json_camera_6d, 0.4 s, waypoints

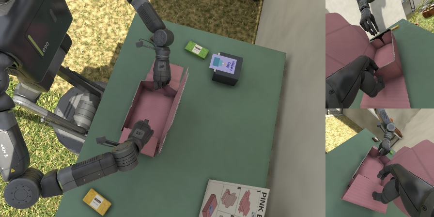R -92 102 1049, -1 25 97, 40 -89 23, 46, tips 15 17 124, 23 77 125, 7 78 125, -10 40 66, -22 39 59. L -30 -99 1213, -12 58 81, -3 -81 58, 0, tips 18 -36 106, 19 -50 107, 6 -45 63, -10 -43 55, -22 -42 51. Base. Camera 1153, 3 -33 -94
{"right": {"position": [-0.092, 0.102, 1.049], "rotation": [-0.918, -0.385, 0.092, 0.396, -0.888, 0.233], "gripper": 0.046, "thumb": [0.015, 0.017, 0.124], "index": [0.023, 0.077, 0.125], "middle": [0.007, 0.078, 0.125], "ring": [-0.010, 0.040, 0.066], "little": [-0.022, 0.039, 0.059]}, "left": {"position": [-0.030, -0.099, 1.213], "rotation": [-0.993, -0.041, -0.113, -0.032, -0.814, 0.580], "gripper": 0.000, "thumb": [0.018, -0.036, 0.106], "index": [0.019, -0.050, 0.107], "middle": [0.006, -0.045, 0.063], "ring": [-0.010, -0.043, 0.055], "little": [-0.022, -0.042, 0.051]}, "base": [0.000, 0.000, 0.000]}

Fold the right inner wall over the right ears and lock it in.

{"right": {"position": [-0.102, 0.135, 1.041], "rotation": [-0.920, -0.387, 0.064, 0.384, -0.922, -0.052], "gripper": 0.062, "thumb": [0.015, 0.009, 0.124], "index": [0.023, 0.086, 0.125], "middle": [0.006, 0.085, 0.125], "ring": [-0.010, 0.040, 0.066], "little": [-0.022, 0.039, 0.059]}, "left": {"position": [-0.034, -0.090, 1.216], "rotation": [-0.992, -0.046, -0.120, -0.032, -0.816, 0.577], "gripper": 0.000, "thumb": [0.021, -0.047, 0.101], "index": [0.022, -0.040, 0.099], "middle": [0.006, -0.045, 0.063], "ring": [-0.010, -0.043, 0.055], "little": [-0.022, -0.041, 0.051]}, "base": [0.000, 0.000, 0.000]}
